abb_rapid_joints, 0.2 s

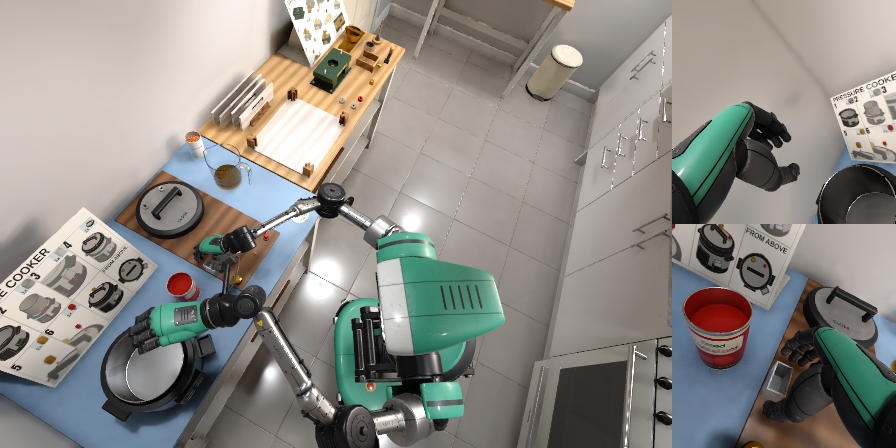R joints 98 46 -66 89 52 -79 74, 709 -222 865, 13 24 -96, 87 -49 0, 66, tips 15 7 124, 21 89 125, 4 87 125, -12 87 122, -27 83 109. L joints 146 11 -91 61 54 -77 59, 728 47 1209, 57 17 -80, -79 -13 -59, 30, tips 15 -24 125, 21 -69 126, 4 -69 126, -12 -70 121, -28 -72 109. Torso joints 102. Base. Camera 461 193 1986, -13 -45 -88, -99 5 13
T_ROB_R: MoveAbsJ [98.2,46.2,-66.4,89.1,52.3,-78.6,73.6], vmax, fine, tool0;
T_ROB_R: g_MoveTo 66.2;
T_ROB_R: Set_thumb [15.1,6.7,124.4];
T_ROB_R: Set_index [20.9,88.9,125.3];
T_ROB_R: Set_middle [4.1,86.7,125.3];
T_ROB_R: Set_ring [-12.4,86.9,121.6];
T_ROB_R: Set_little [-27.3,83.4,109.5];
T_ROB_L: MoveAbsJ [145.6,11.0,-91.0,61.1,53.5,-77.0,59.0], vmax, fine, tool0;
T_ROB_L: g_MoveTo 30.5;
T_ROB_L: Set_thumb [14.9,-23.9,124.6];
T_ROB_L: Set_index [20.7,-69.3,125.6];
T_ROB_L: Set_middle [4.0,-69.4,125.6];
T_ROB_L: Set_ring [-12.2,-70.1,121.3];
T_ROB_L: Set_little [-27.7,-71.6,109.3];
Set_torso [101.7];
Set_base [0.0,0.0,0.0];

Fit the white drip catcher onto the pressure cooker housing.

T_ROB_R: MoveAbsJ [97.3,46.5,-66.7,89.7,51.5,-77.8,73.7], vmax, fine, tool0;
T_ROB_R: g_MoveTo 57.7;
T_ROB_R: Set_thumb [15.2,10.3,124.5];
T_ROB_R: Set_index [20.9,84.5,125.3];
T_ROB_R: Set_middle [4.1,81.7,125.3];
T_ROB_R: Set_ring [-12.4,81.9,121.6];
T_ROB_R: Set_little [-27.2,80.1,109.4];
T_ROB_L: MoveAbsJ [145.7,11.1,-91.0,61.2,53.5,-77.0,59.0], vmax, fine, tool0;
T_ROB_L: g_MoveTo 30.7;
T_ROB_L: Set_thumb [14.7,-24.1,124.6];
T_ROB_L: Set_index [20.7,-69.6,125.3];
T_ROB_L: Set_middle [4.1,-69.7,125.2];
T_ROB_L: Set_ring [-12.2,-70.1,121.2];
T_ROB_L: Set_little [-27.4,-71.9,109.3];
